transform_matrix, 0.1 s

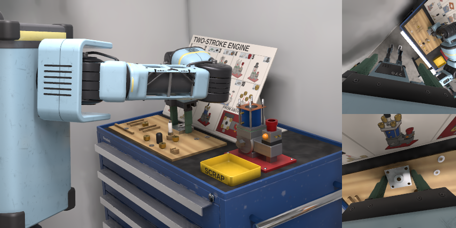R 505 -283 21, 0 0 -100, -56 -83 0, 65. L 361 -10 478, 0 0 -100, 0 -100 0, 110. Base. Camera -997 -889 558, 88 37 -29, 37 -93 -6
right matrix: 0.826 -0.563 -0.003 0.505 -0.563 -0.826 -0.001 -0.283 -0.002 0.002 -1.000 0.021; gripper: 0.065
left matrix: 1.000 0.000 0.004 0.361 0.000 -1.000 0.002 -0.010 0.004 -0.002 -1.000 0.478; gripper: 0.110
base: 0.000 0.000 0.000

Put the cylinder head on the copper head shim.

right matrix: 0.826 -0.564 -0.003 0.505 -0.564 -0.826 -0.001 -0.284 -0.002 0.002 -1.000 0.021; gripper: 0.045
